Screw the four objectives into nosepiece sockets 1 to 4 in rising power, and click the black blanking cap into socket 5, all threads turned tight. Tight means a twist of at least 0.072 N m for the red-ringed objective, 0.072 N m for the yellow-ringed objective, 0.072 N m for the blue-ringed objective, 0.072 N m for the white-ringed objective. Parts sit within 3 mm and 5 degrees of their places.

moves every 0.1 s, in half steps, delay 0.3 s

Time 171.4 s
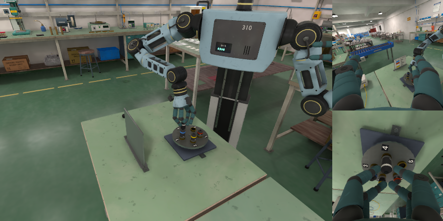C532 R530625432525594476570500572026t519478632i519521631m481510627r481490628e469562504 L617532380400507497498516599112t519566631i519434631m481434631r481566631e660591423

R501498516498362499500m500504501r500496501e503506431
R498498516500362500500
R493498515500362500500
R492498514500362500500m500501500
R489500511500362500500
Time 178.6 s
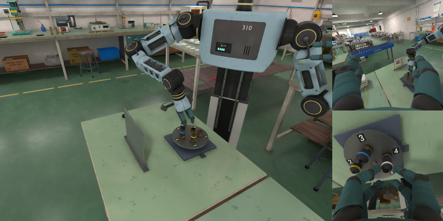C532 R531624435533594509474500596027t519479631i519521631m481520631r481480631e468562490 L617532380400507497498516599112t519566631i519434631m481434631r481566631e660591423

R485500506500362500500
R486500502500362500500
R486498499500362500500
R487498497500362500500
R488498496499364502500
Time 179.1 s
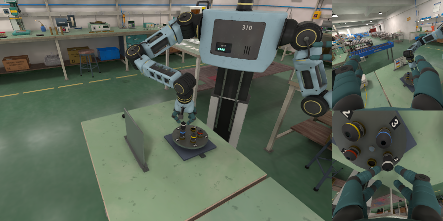C532 R528624438505594534401500514028t518479631i519522631m481521631r481478631e472563474 L618532380400507497498516599112t519566631i519434631m481434631r481566631e660591423

R490500493499364502500
R493500490500364500500
R494500488502362501500
R497500488502362501500
R500502487500364500500
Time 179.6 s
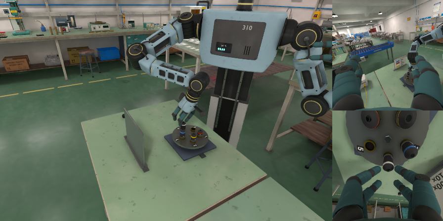C532 R524624437472594520440499420028t518479631i519522631m481521631r481478631e474559464 L618532380400507497498516599112t519566631i519434631m481434631r481566631e660591423

R504504488500364500500
R507504490500364500500
R509504492500370500500
R508502496500410500500
R504500501500454500500
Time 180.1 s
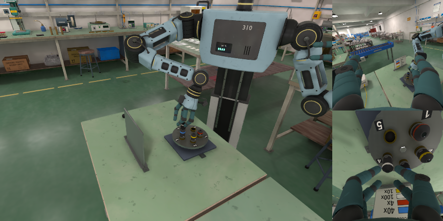C532 R523624432468594486540499408028t518479631i519522631m481521631r481478631e471550462 L618532380400507497498516599112t519566631i519434631m481434631r481566631e660591423

hold
hold
hold
R499500502500508500500t500505500i500494500m500494500r500505500
R498500503500522500500
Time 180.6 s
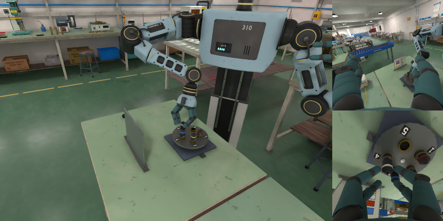C532 R525625431482594470585500448028t518479631i519522631m481521631r481478631e468542466 L617532380400507497498516599112t519566631i519434631m481434631r481566631e660591423

R495500506500560500500i500494500m500494500r500505500
R493500510501602498500t500501500i500498500m500498500
R493500512500630500500t500504498i500492497m500494497r500506498
R493500515500640500500t500508497i500486494m500489495r500511495
R497500518499642502500t500511496i500482493m500485494r500514494
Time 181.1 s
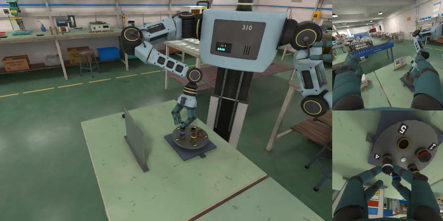C532 R524625431478594473578500437021t518482631i519519632m481516631r481482631e469544465 L617532380400507497498516599112t519566631i519434631m481434631r481566631e660591423

R501500518500642500500
R504500518500642500500t500511496i500482493
R507498518500642500500
R508500516500642500500
R512500514500642500500
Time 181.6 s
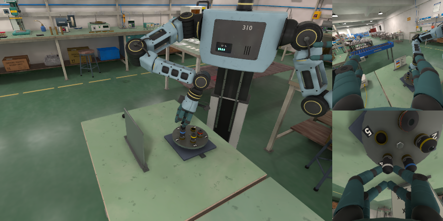C532 R523625435466594505484500401018t518483631i519518631m481505627r481493627e474555462 L618532380400507497498516599112t519566631i519434631m481434631r481566631e660591423

R514500511500642500500
R514500508500642500500
R515498507500642500500
R516500502500642500500
R514500498500642500500
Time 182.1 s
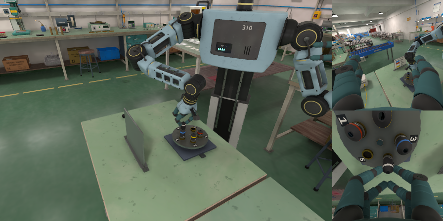C532 R526625438489594533405500469018t518484630i519518631m481505627r481493627e474562468 L618532380400507497498516599112t519566631i519434631m481434631r481566631e660591423

R512500497500642500500
R511500496500644500500
R509498492500644500500
R506498489498642499500
R503498490497642500500
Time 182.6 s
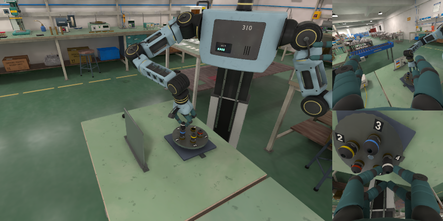C532 R530625437524594525429499570018t518483630i519517631m481505627r481493627e470563483 L617532380400507497498516599112t519566631i519434631m481434631r481566631e660591423

R500498490497642500500
R497498490498642499500
R495498491498642499500
R493498492498634499500
R495498496497594500500
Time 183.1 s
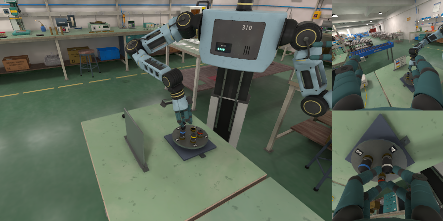C532 R530625433532594490530499595018t518482631i519516631m481505627r481493627e468561499 L617532380400507497498516599112t519566631i519434631m481434631r481566631e660591423

R498498499497548500500
hold
hold
R502498501498500499500
hold
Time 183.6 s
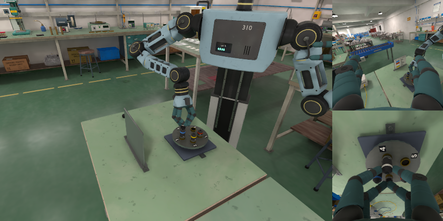C532 R528625431514594469591500540018t518482631i519516631m481505627r481493627e471565505 L618532380400507497498516599112t519566631i519434631m481434631r481566631e660591423

hold
R502498501500498500500t500508497i500488495m500496498r500504498
R503498502500492500500t500503499i500496498m500499499r500501499
R505496504500470500500t500499500i500501500m500501500r500499500
R506494505499444502500t500497500i500503500m500503500r500497500
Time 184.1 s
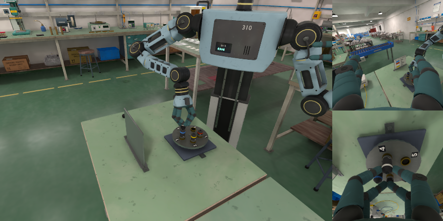C532 R528625431514594468592499539018t518482631i519516631m481505627r481493627e471565506 L617532380400507497498516599112t519566631i519434631m481434631r481566631e660591423

R508494509500410500500t500496500i500504500m500504500r500496500
R509494512500386500500
R507494513500372500500
R506494512500366500500t500501500m500508502r500495502
R503496515500364500500i500501500m500510503r500493503
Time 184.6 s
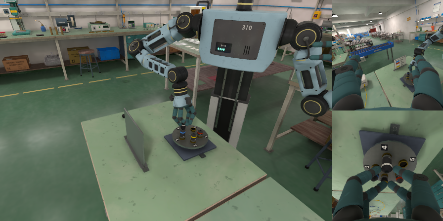C532 R530625431522594474576500565024t518479631i519519631m481508627r481490627e469563504 L617532380400507497498516599112t519566631i519434631m481434631r481566631e660591423

R501498516500364500500m500510503r500492503
R498498516500364500500m500507502r500493502
R496498515500364500500
R492498514500364500500m500503501r500497501
R490500513500364500500
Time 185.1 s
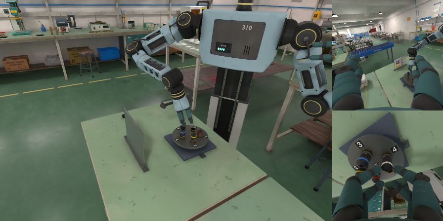C532 R531624434534594502496499600027t518478631i519521631m481516629r481484629e468562494 L617532380400507497498516599112t519566631i519434631m481434631r481566631e660591423

R488500509500364500500t501499500
R487500507500366500500
R486498502500366500500
R484498501500366500500
R487498497500366500500
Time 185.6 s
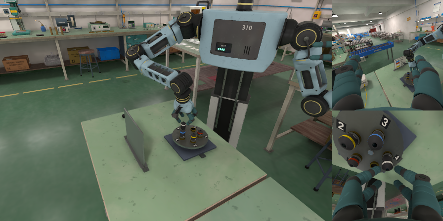C532 R529624438513594532407500537027t518478631i519522631m481522631r481478631e472564478 L617532380400507497498516599112t519566631i519434631m481434631r481566631e660591423

R488500496500366500500
R490500493500366500500
R492500491500366500500
R494502488500364500500
R497504488500364500500
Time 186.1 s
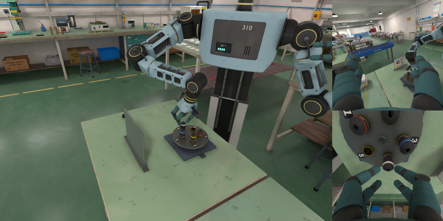C532 R525624437479594527420500439028t519478631i519522631m481522631r481478631e475561466 L618532380400507497498516599112t519566631i519434631m481434631r481566631e660591423

R500504487500366500500
R503504490500374500500
R502502494500412500500
R501502498500456500500
hold
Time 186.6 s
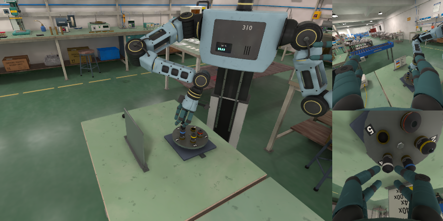C532 R523625434466594495512499401028t519478631i519522631m481522631r481478631e473554463 L618532380400507497498516599112t519566631i519434631m481434631r481566631e660591423

hold
hold
R499498504500508500500t500504500i500495500m500494500r500505500
R499498504500520500500
R498500509500558500500t500504500i500495500r500505500
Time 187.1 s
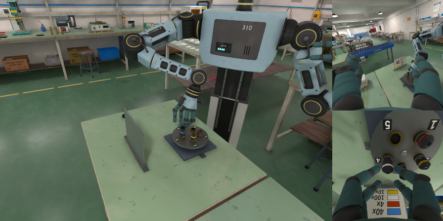C532 R524625432470594483549500413028t519478631i519522631m481522631r481478631e471550463 L618532380400507497498516599112t519566631i519434631m481434631r481566631e660591423

R497500510500598500500t500504500i500500499m500496500r500505500
R498500516500626500500t499500500i500498499m500499499r500501499
R499500517500636500500t500503499i500492498m500493498r500506498
R504500518500638500500t500507497i500485495m500488495r500511495
R507500518500638500500t500510496i500482493m500485493r500515494
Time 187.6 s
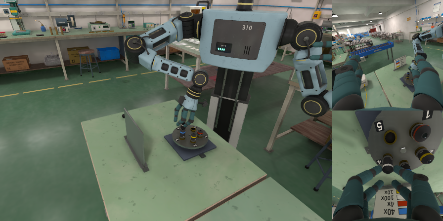C532 R523625433467594489530500405022t519481631i519519631m481517631r481483631e473553462 L618532380400507497498516599112t519566631i519434631m481434631r481566631e660591423

R509500515500638500500m500489495
R512500514500638500500t500509497i500482493m500493497
R514500511500638500500
R514500508500638500500
R515500504500638500500
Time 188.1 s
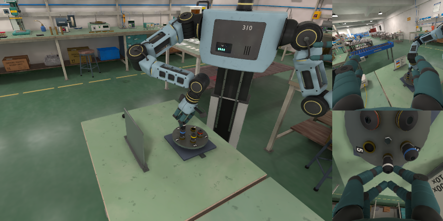C532 R524625437477594526425500434019t519483630i519518631m481506627r481494627e475561466 L618532380400507497498516599112t519566631i519434631m481434631r481566631e660591423

R516500502500638500500
R516500499500638500500
R512500497500638500500
R509500495500638500500
R509500492498638499500
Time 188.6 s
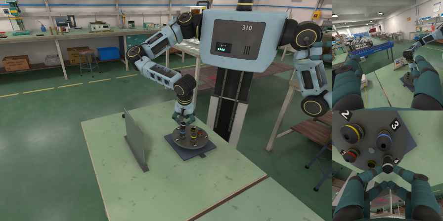C532 R528625437511594533406500534019t519483630i519518631m481506627r481494627e472564477 L617532380400507497498516599112t519566631i519434631m481434631r481566631e660591423

R507500490498638499500
R503498490498638499500
R501498488498638499500
R499498489498636499500
R497498490498624499500
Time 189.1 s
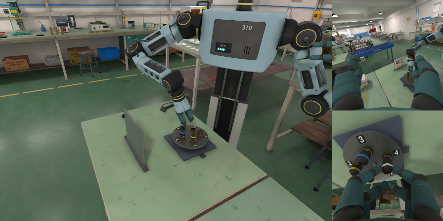C532 R531625435534594506484499599018t519482630i519517631m481506627r481494627e469563494 L617532380400507497498516599112t519566631i519434631m481434631r481566631e660591423

R495498494498610499500
R495498496498590499500i500484494
R495498496497574500500
R498498499499546502500
hold
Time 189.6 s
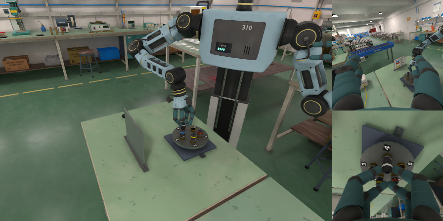C532 R530625432526594477568499573018t519482630i519517630m481506627r481494627e470563504 L617532380400507497498516599112t519566631i519434631m481434631r481566631e660591423

hold
R502498501498502499500
Rt501512496i499485495
hold
hold
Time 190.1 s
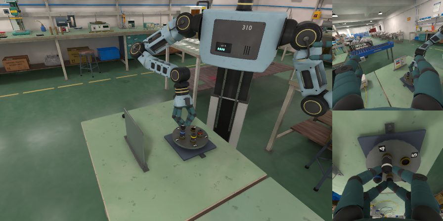C532 R529625431514594469592500540018t518482631i519516630m481506627r481494627e472566506 L617532380400507497498516599112t519566631i519434631m481434631r481566631e660591423

Re513516510
Re529532522
Re544548534
Re558556540
Ri499486494e568560543
